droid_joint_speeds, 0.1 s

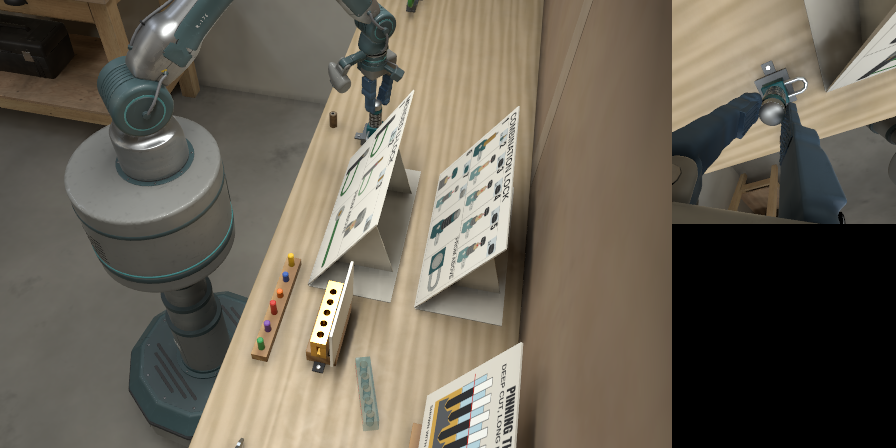R joints 9 45 98 -1 37 -98, 596 -88 126, -1 -1 -100, -100 1 1, 28. Torso joints 304. Base. Camera -266 -1049 1200, 39 51 -77, 78 -62 -1

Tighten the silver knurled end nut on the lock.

[-0.02, -0.01, 0.02, 0.09, -0.02, 1.46, 1.00, 0.000, 0.000, 0.000, 0.00]
